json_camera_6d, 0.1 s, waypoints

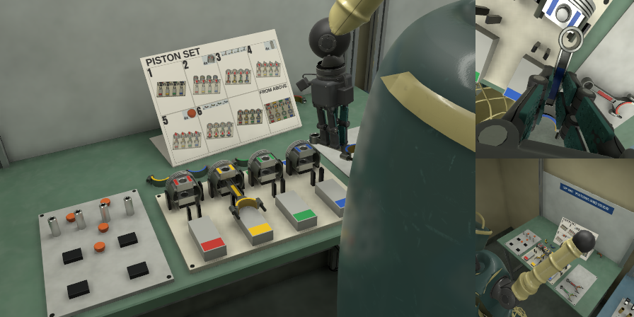R 224 -49 1106, 13 89 45, 77 -37 51, 15. Base. Camera 675, -5 -85 -52
{"arm": {"position": [0.224, -0.049, 1.106], "rotation": [-0.621, -0.279, 0.732, 0.773, -0.371, 0.515], "gripper": 0.015}, "base": [0.000, 0.000, 0.000]}

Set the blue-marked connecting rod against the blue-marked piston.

{"arm": {"position": [0.212, -0.037, 1.096], "rotation": [-0.505, -0.307, 0.807, 0.855, -0.307, 0.418], "gripper": 0.000}, "base": [0.000, 0.000, 0.000]}
